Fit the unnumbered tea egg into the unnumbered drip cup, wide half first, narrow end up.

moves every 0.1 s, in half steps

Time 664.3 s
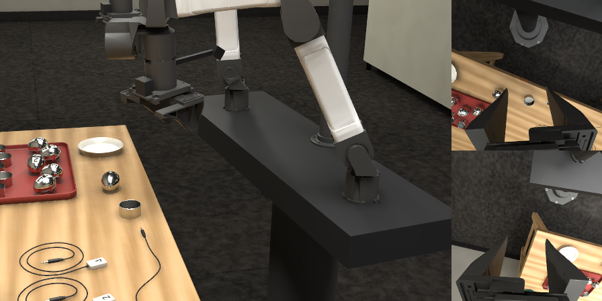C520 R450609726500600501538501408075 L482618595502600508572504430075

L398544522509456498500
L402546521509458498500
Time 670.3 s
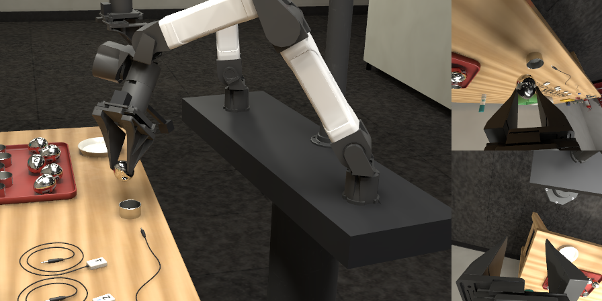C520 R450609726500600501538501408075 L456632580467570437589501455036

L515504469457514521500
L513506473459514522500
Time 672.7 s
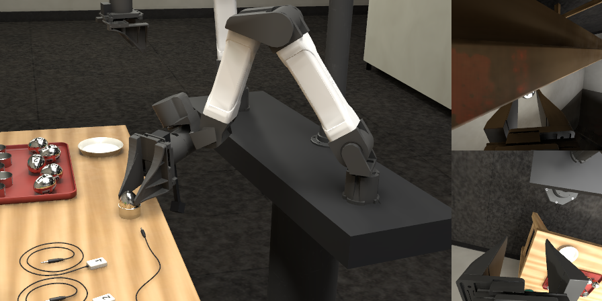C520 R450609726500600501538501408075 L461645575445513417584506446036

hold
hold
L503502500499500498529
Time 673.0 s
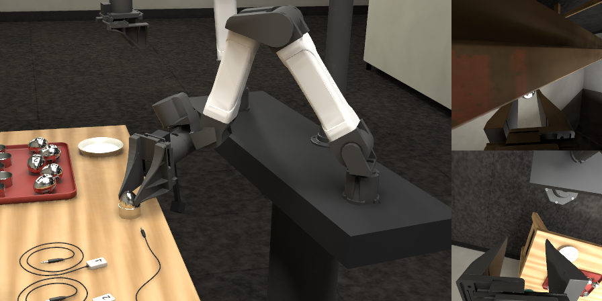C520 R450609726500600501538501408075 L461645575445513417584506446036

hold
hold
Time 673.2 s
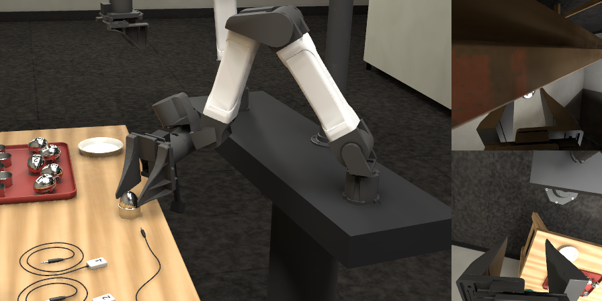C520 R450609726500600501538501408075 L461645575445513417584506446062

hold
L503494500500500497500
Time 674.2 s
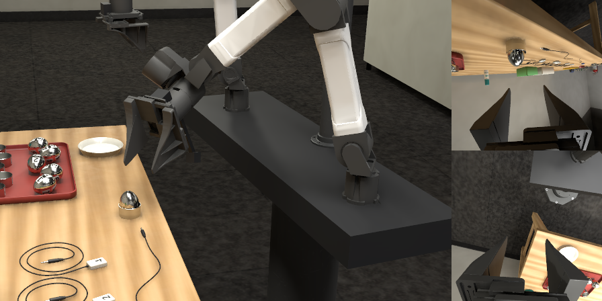C520 R450609726500600501538501408075 L467627576449540424584502445065

L536456498523498483500
L527466498518498490500
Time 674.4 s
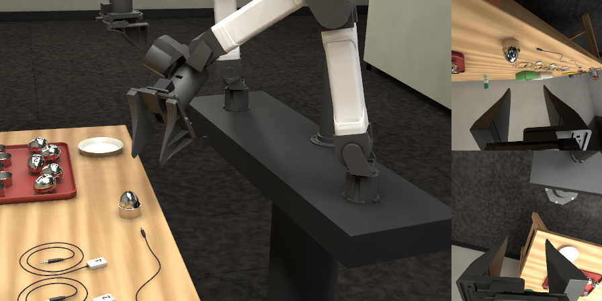C520 R450609726500600501538501408075 L470623576452548427584500445065

hold
hold
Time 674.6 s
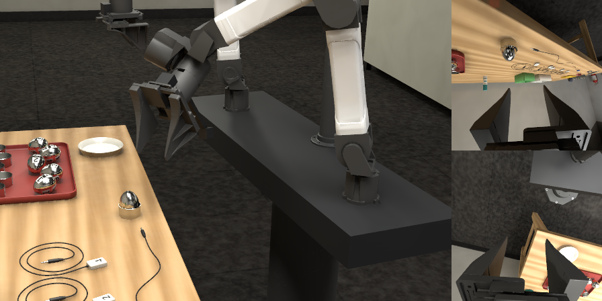C520 R450609726500600501538501408075 L472622575453552428584501446065

hold
hold
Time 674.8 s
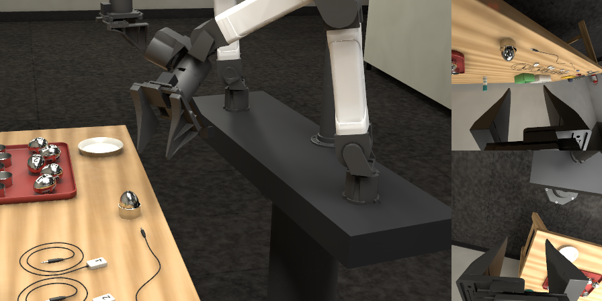C520 R450609726500600501538501408075 L472622575454552428584500446065

hold
hold
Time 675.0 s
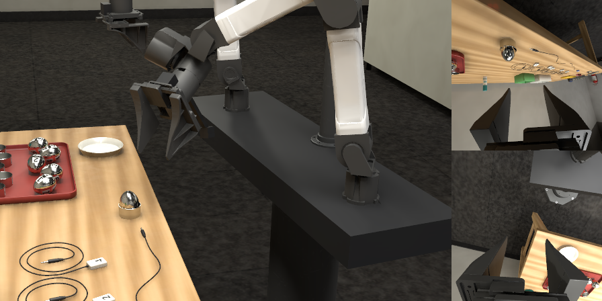C520 R450609726500600501538501408075 L472622575454552428584500446065

hold
hold
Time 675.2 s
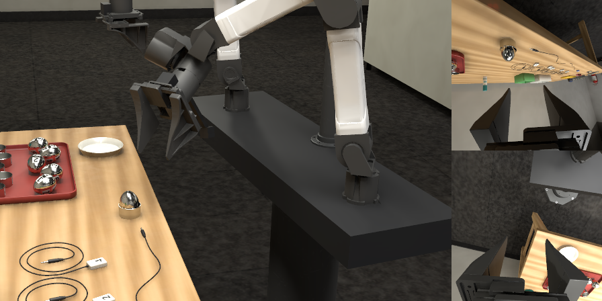C520 R450609726500600501538501408075 L472622575454552428584500446065

hold
hold
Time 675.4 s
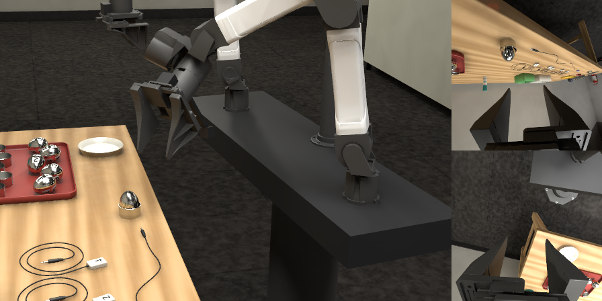C520 R450609726500600501538501408075 L472622575454552428584500446065

done
